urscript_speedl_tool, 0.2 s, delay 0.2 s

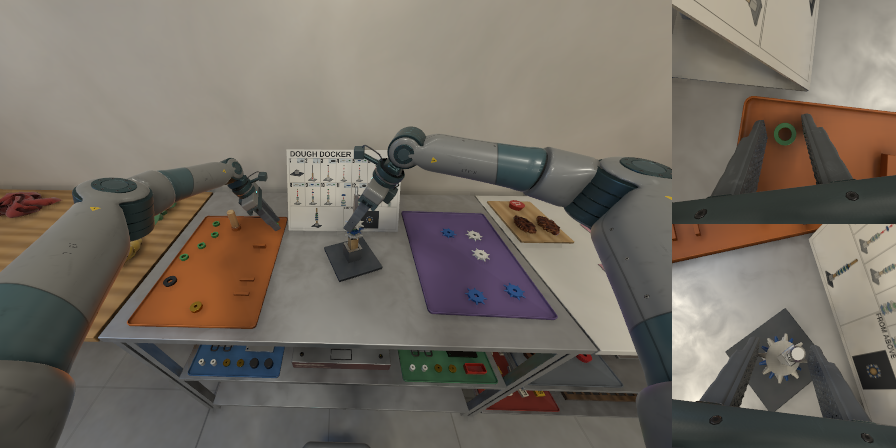R 51 419 518, -38 91 18, 42 0 91, 58. L -234 569 685, 41 91 10, 24 0 -97, 42. Base. Head 1 40. Camera 589, 0 64 77, 100 0 0

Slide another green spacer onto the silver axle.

speedl(in_tool([-0.005, -0.002, -0.002, 0.00, 0.00, 0.00]), a=5) # right
rq_move(108) # right
speedl(in_tool([0.000, 0.000, 0.000, 0.00, 0.00, 0.00]), a=5) # left
rq_move(213) # left
set_base([0.000, 0.000, 0.00])
set_head([0.00, 0.00])
